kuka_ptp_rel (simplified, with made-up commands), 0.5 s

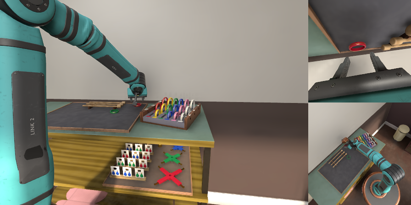R joints 35 4 119 70 29 -91, 706 -326 51, 79 0 -62, -1 100 0, 60. Camera -340 -292 314, 95 -13 -27, -14 -99 -3

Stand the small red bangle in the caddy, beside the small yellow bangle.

PTP_REL {A1 0.02, A2 0.83, A3 0.93, A4 3.14, A5 -0.50, A6 -3.58}
